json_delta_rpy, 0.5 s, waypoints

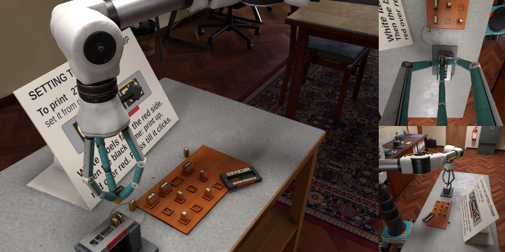R 556 140 147, -2 -1 -100, -80 60 1, 9, tips 0 -12 199, 11 7 200, -7 4 199. Base. Camera 190 571 650, 37 -75 -55, -89 -45 0

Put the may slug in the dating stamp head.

{"arm": {"position": {"x": -5.7, "y": 52.7, "z": -15.7}, "rotation": {"roll": 0.0, "pitch": 0.1, "yaw": -1.3}, "grip": 0.00, "thumb": {"thumb_x": 0.0, "thumb_y": 7.8, "thumb_z": -2.7}, "index": {"index_x": -9.0, "index_y": -10.0, "index_z": -4.0}, "middle": {"middle_x": 4.6, "middle_y": -2.4, "middle_z": -1.8}}}
